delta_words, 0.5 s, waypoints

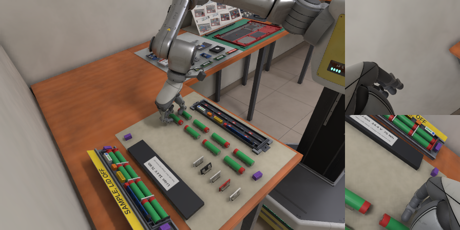R -38 516 581, 18 97 14, -81 23 -54, 14, tips 16 30 122, 18 72 124, 6 47 80, -11 43 72. L 339 224 60, 0 100 0, 79 0 61, 104, tips 9 10 133, 25 -112 135, 6 -113 135, -11 -113 131. Base. Camera 530, -6 65 75, 100 10 0

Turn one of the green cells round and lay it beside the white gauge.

R right 1 down 4 tipaway 0 close 7t501505500i501495500m500500500r500500499 L right 0 tipaway 0 B500500500
